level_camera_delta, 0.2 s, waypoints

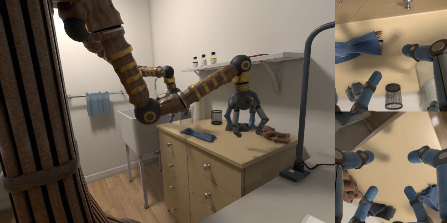R 334 238 734, 13 98 11, -64 0 77, 90, tips 0 -55 179, 54 0 179, 0 54 179, -54 0 179. L 59 225 1101, 20 97 11, -91 14 40, 63, tips 0 42 179, 146 0 157, 0 -41 178, -145 0 159. Base. Camera 494, -1 18 98, 100 7 0

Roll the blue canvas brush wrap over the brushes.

R501500500499499500500t500500500i500500500m500500500r500500500 L496500504501504499501t500500500i500500500m500500500r499500499 B501500500
